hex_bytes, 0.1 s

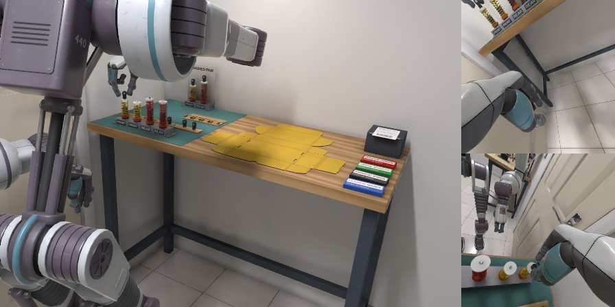R -380 351 1480, -1 100 1, -83 0 -56, 10, tips 22 37 154, 23 80 155, 8 54 93. L -441 645 1131, 0 100 0, -19 0 -98, 20, tips 22 -38 153, 30 -78 154, 6 -78 154. Base. Camera 1333, 2 36 93, 100 -6 0

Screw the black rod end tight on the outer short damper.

7FA7FA807816809714EB0800800800800800800800800800800800800800800800D49800800800800800800800800800800800800
